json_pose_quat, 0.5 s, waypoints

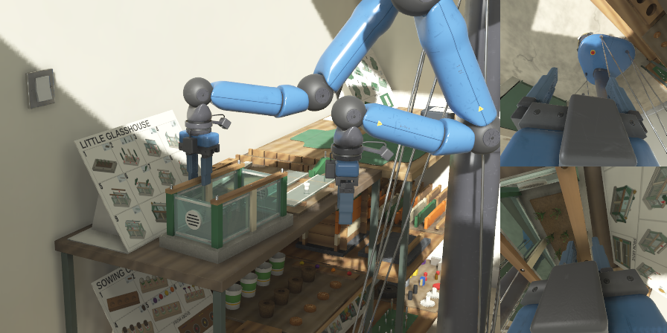R 569 17 148, 0 0 -100, 86 -52 0, 32. L 212 251 155, 0 0 -100, 0 -100 0, 94. Base. Camera 302 1917 734, 7 -96 -28, -100 -7 1
{"right": {"position": [0.569, 0.017, 0.148], "rotation": [0.001, -0.871, -0.492, 0.002], "gripper": 0.032}, "left": {"position": [0.212, 0.251, 0.155], "rotation": [0.000, 1.000, -0.001, 0.000], "gripper": 0.094}, "base": [0.000, 0.000, 0.000]}

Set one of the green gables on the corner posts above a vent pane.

{"right": {"position": [0.564, 0.004, 0.177], "rotation": [0.002, -0.871, -0.492, 0.001]}}
